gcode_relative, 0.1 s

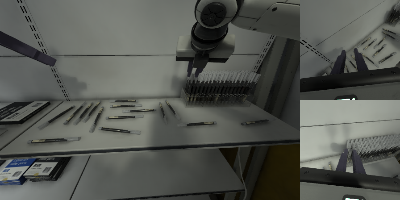R 584 -56 1253, 75 -7 -66, -9 -100 1, 16. L 405 405 1314, 70 -23 -67, -31 -95 0, 30. Base. Head 13 31. Camera 158 20 1367, 84 20 -51, 23 -97 0

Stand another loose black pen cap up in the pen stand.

T1 G91 G1 X-6.2 Y-5.4 Z4.1 A2.4 B-1.7 C1.2 S16.4
